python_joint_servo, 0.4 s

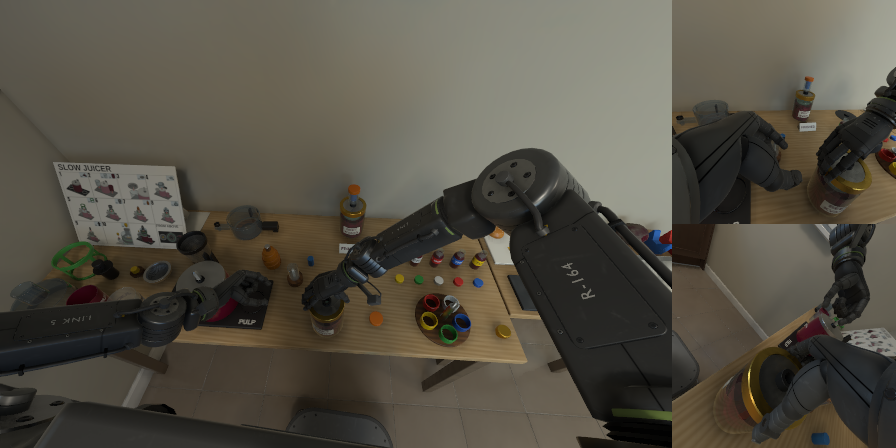R joints 95 1 -145 90 15 15 64, 391 67 135, -1 4 -100, -28 96 4, 81, tips 12 -14 102, 18 95 102, 3 93 104, -11 87 102, -24 86 87. L joints 22 85 -72 130 -34 -18 156, 367 208 212, 12 -73 -67, -99 -16 0, 20, tips 12 -16 105, 12 -62 106, 6 -36 62, -8 -34 56, -18 -33 50. Torso joints 880. Camera 131 12 748, 66 8 -75, 12 -99 0
right.servo_j([1.659, 0.011, -2.535, 1.571, 0.270, 0.261, 1.119])
right.gripper.move(0.081)
right.move_thumb(0.012, -0.014, 0.102)
right.move_index(0.018, 0.095, 0.102)
right.move_middle(0.003, 0.093, 0.104)
right.move_ring(-0.011, 0.087, 0.102)
right.move_little(-0.024, 0.086, 0.087)
left.servo_j([0.389, 1.482, -1.262, 2.273, -0.595, -0.311, 2.721])
left.gripper.move(0.020)
left.move_thumb(0.012, -0.016, 0.105)
left.move_index(0.012, -0.062, 0.106)
left.move_middle(0.006, -0.036, 0.062)
left.move_ring(-0.008, -0.034, 0.056)
left.move_little(-0.018, -0.033, 0.050)
torso.move(0.880)

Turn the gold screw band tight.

right.servo_j([1.623, 0.034, -2.519, 1.577, 0.291, 0.191, 1.128])
right.gripper.move(0.078)
right.move_thumb(0.013, -0.006, 0.104)
right.move_index(0.018, 0.085, 0.106)
right.move_middle(0.003, 0.090, 0.105)
right.move_ring(-0.010, 0.085, 0.103)
right.move_little(-0.024, 0.085, 0.087)
left.servo_j([0.392, 1.480, -1.262, 2.270, -0.588, -0.308, 2.716])
left.move_little(-0.018, -0.033, 0.049)
